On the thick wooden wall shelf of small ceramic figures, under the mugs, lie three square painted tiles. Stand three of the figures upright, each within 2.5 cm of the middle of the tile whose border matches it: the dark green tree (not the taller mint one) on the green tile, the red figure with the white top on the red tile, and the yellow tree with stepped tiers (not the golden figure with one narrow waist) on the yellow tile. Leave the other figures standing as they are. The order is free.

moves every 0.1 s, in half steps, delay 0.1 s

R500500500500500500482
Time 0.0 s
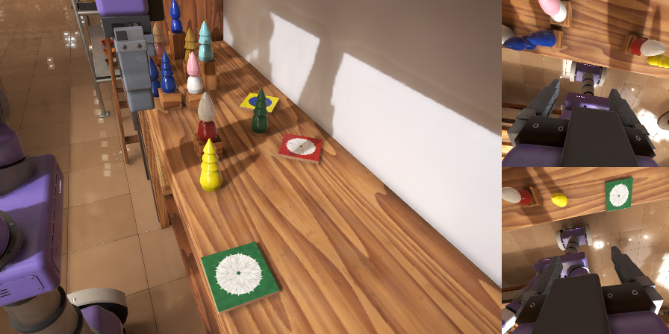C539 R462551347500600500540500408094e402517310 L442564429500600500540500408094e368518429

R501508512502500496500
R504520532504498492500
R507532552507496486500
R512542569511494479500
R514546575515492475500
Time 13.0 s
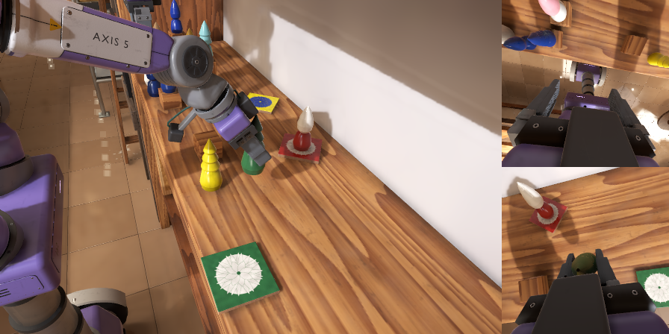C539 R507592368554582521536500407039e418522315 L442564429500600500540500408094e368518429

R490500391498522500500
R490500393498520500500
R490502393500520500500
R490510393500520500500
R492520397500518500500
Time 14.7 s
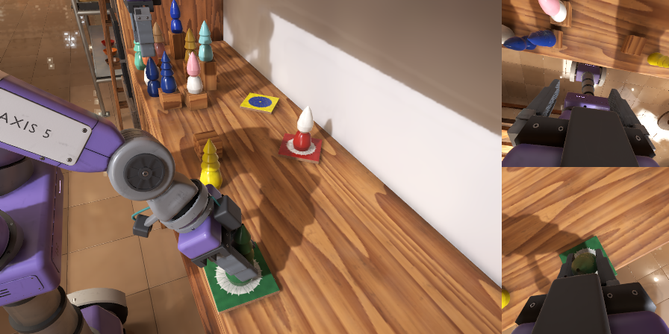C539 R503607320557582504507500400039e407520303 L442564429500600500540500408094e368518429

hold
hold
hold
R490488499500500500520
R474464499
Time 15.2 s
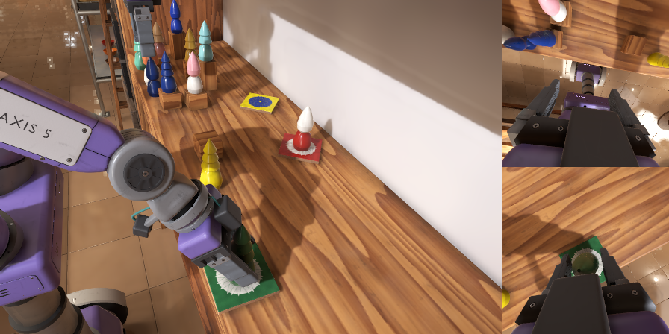C539 R503607320557582504507500400057e407520303 L442564429500600500540500408094e368518429

R458440498
R446424497
R440416497
R440414497
R446420497e424500492
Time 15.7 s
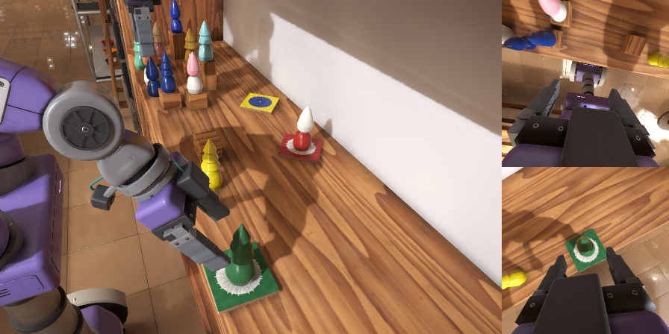C539 R491590319557582503507500400077e389517300 L442564429500600500540500408094e368518429

R454432497
R468454498
R486478499
R498496500
hold
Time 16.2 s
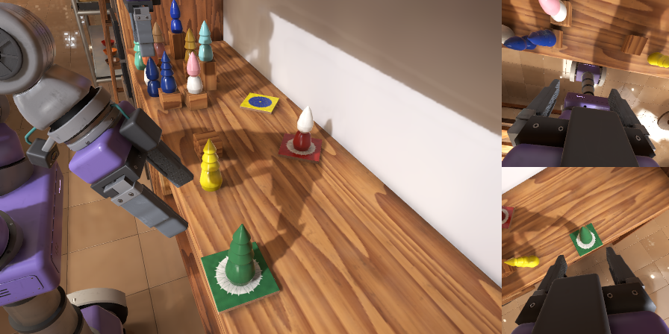C539 R480575319557582504507500400077e375517298 L442564429500600500540500408094e368518429

hold
L505512478500504494482
L515526455503508486500
L522536437503512480500
L526540427503516474500
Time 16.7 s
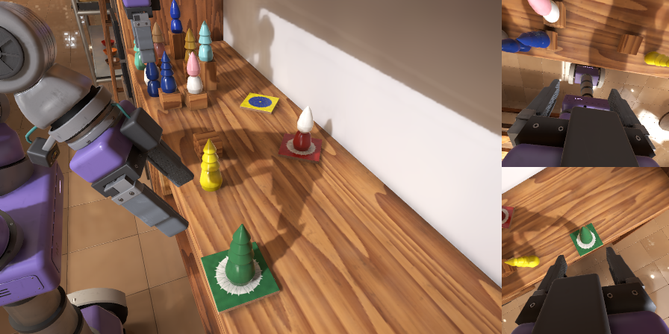C539 R480575319557582504507500400077e375517298 L443567424505600501537499407089e366518428

L526540427504518470500
L526536431504518470500
L528536433504520470500
L530536436504520470500
L532534438504518470500
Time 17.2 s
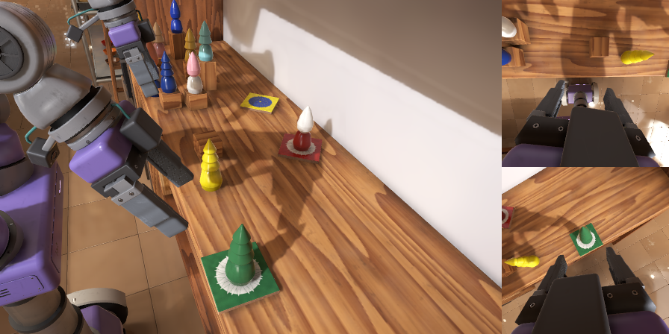C539 R480575319557582504507500400077e375517298 L451578405531595502520495402076e361516426

L534532438504518470500
L536534438504518470500
L540536438504518470500
L550536437504518470500
L556536439504518472500
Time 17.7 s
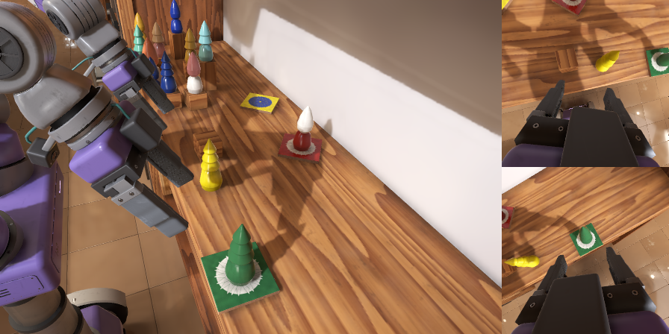C539 R480575319557582504507500400077e375517298 L460587387556583498501496400076e364516422

L553532451503514476500
L546526465503510482500
L533514482501506488500
L518504495
L506500502500502498500
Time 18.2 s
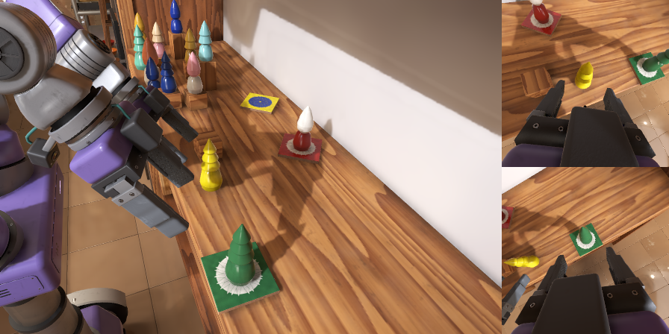C539 R480575319557582504507500400077e375517298 L473595375570571492489500401076e374517412

L502500502
hold
hold
L514514499
L530530500500498500500
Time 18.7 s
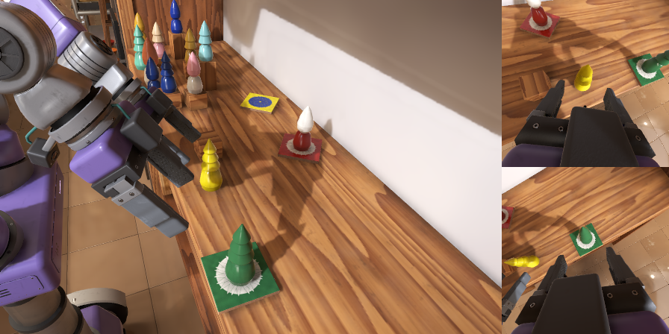C539 R480575319557582504507500400077e375517298 L473595375570571491488500401076e375517412

L542540498
L544544494
L540540496
L532532498500500500476
L524522499
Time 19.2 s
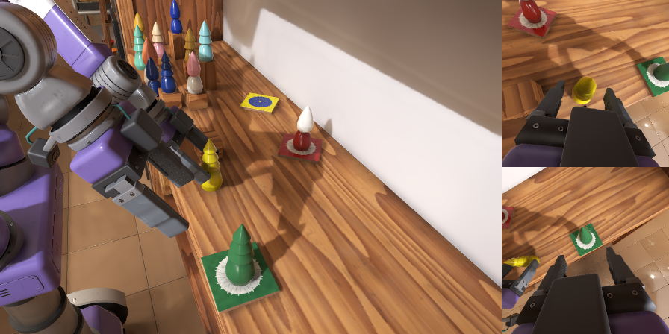C539 R481575319557582504507500400077e375517298 L484606375570571492489500401076e386522405

L518516499
L510508501
hold
L498500500
L498500498500500500460
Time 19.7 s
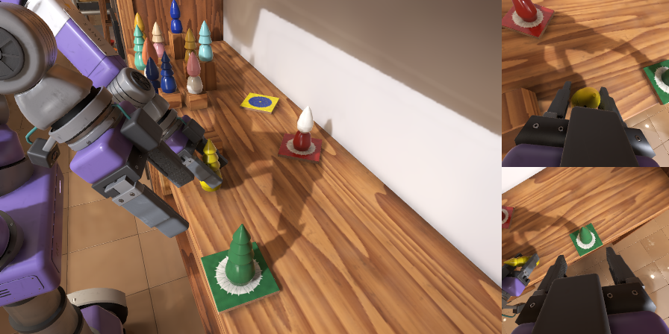C539 R480575319557582504507500400077e375517298 L488609375570571492489500401052e390525403

L500500498500500500460
L500500500500500500462
L500500500
L500498500
L500482500
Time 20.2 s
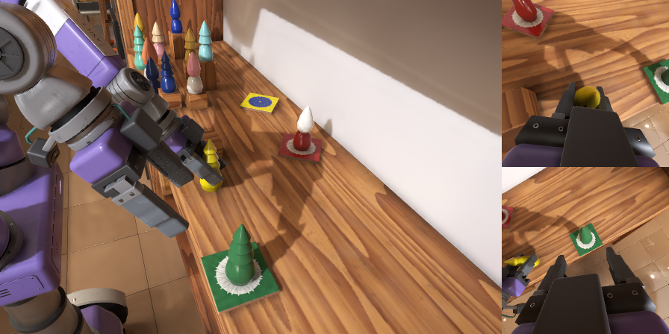C539 R480575319557582504507500400077e375517298 L488609374570571492489500401037e390525403

L500466500
L500466502
L500470500
L500482500
hold
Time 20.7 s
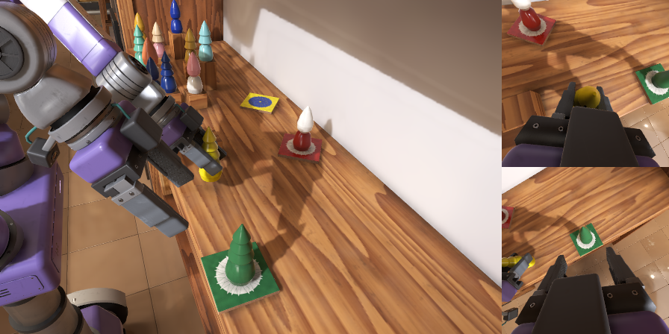C539 R480575319557582504507500400077e375517298 L488602374570571492489500401037e388524407

hold
hold
L515486515500496500500
L532474534500492500500
L551478557500488500500
L566488574500486500500
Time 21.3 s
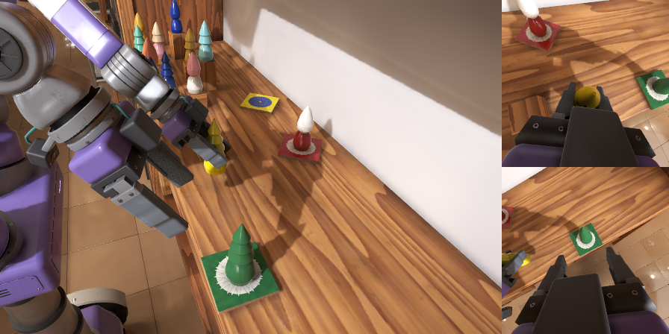C539 R480575319557582504507500400077e375517298 L491599378570571494492500400037e389524410

L572494578500484500500
L572496580500480498500
L570498580500480498500
L567498584500480498500
L561498590500478498500
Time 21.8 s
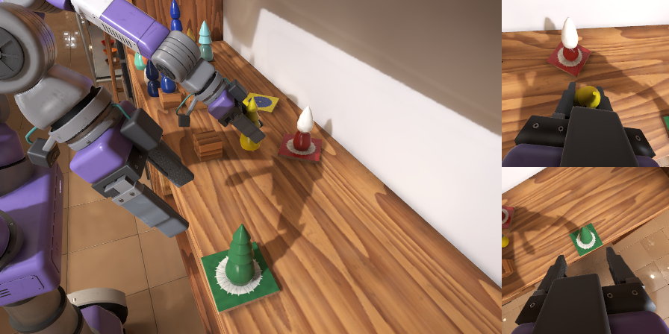C539 R480575319557582504507500400077e375517298 L510597399570571506508500400037e400533416

L551498597500476500500
L536498600502478500500
L522498603502478498500
L508498607500478498500
L496500610500478500500
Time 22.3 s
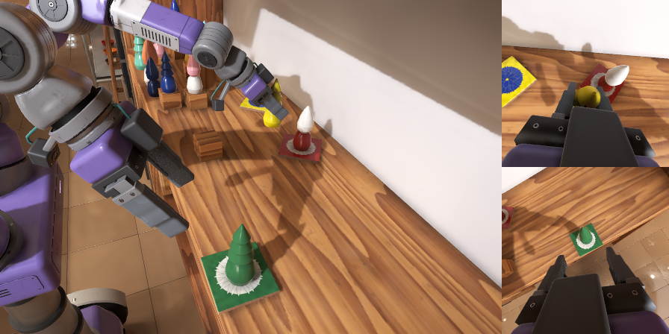C539 R480575319557582504507500400077e375517298 L522597426568571521529500404037e409544421

L488498607500478500500
L484500607500480498500
L480502607500482498500
L480506605500482500500
L483516593500484500500
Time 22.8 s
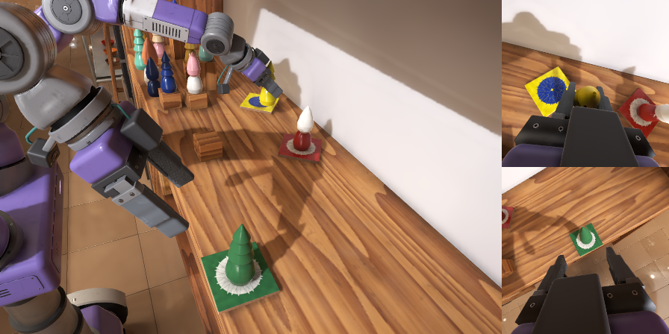C539 R480575319557582504507500400077e375517298 L519597456563570533547500412037e408546430

L486528577502488500500e500520534
L491534550e501518526
L497536526500498500500e503514512
L498528508
L498516500
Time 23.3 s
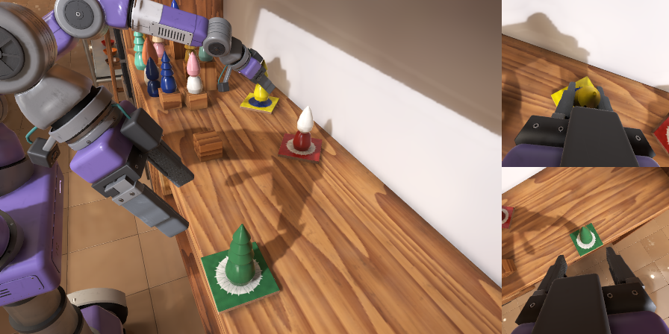C539 R480575319557582504507500400077e375517298 L516605474559570539555500416037e408551437

hold
L500500500
hold
hold
L500500500500500500519
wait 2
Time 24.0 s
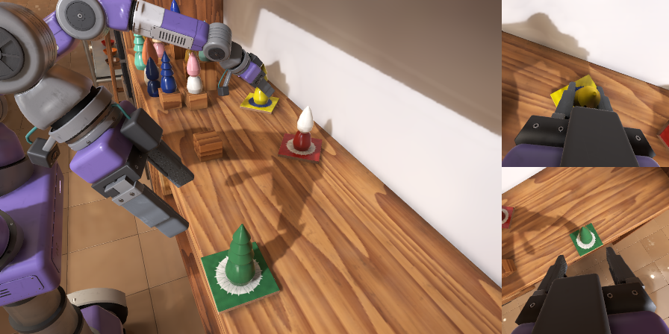C539 R480575319557582504507500400077e375517298 L516607474559570539555500417037e409551437

hold
hold
hold
L498496498500500500520
L483480489
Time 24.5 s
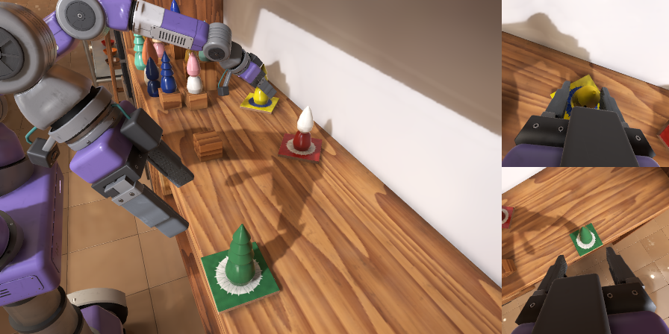C539 R480575319557582504507500400077e375517298 L516607474559570539555500416063e409551437

L465460478
L450440465
L440430461
L438426458
L440428461
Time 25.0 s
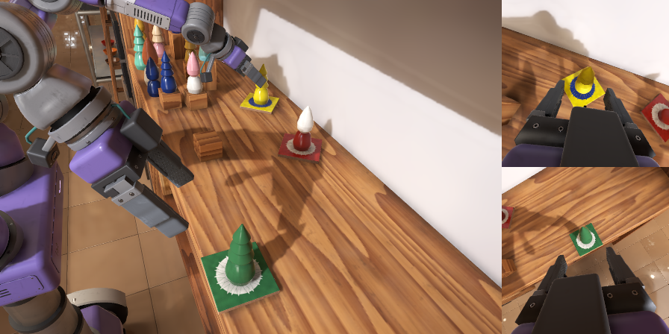C539 R480575319557582504507500400077e375517298 L504593466560570539555500416076e398537434

L446438465
L456450471
L475472483
hold
L502500498
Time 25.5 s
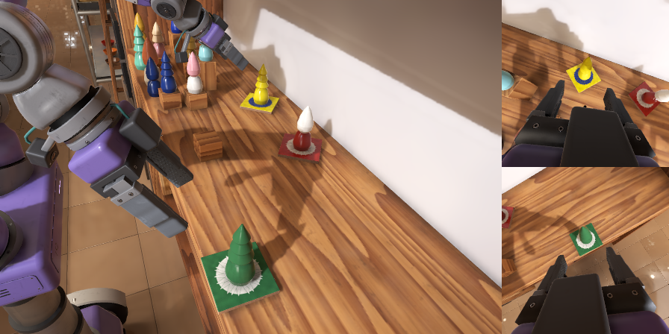C539 R480575319557582504507500400077e375517298 L492580459560570539555500416076e384526431

L502500500
hold
hold
hold
hold
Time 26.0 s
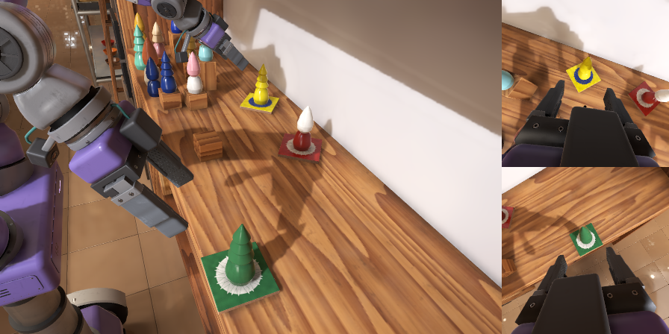C539 R480575319557582504507500400077e375517298 L493580459559570539555500417076e384526431

hold
hold
hold
hold
hold
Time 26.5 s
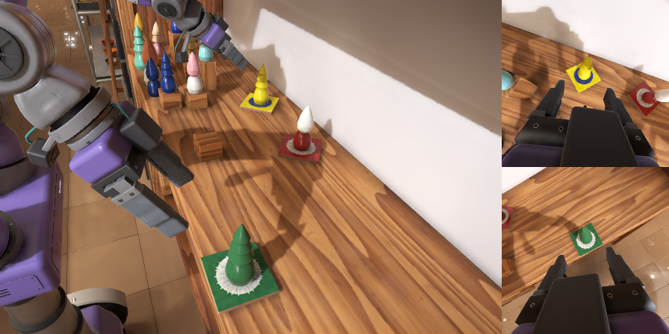C539 R480575319557582504507500400077e375517298 L493580459559570539555500416076e384526431

hold
hold
hold
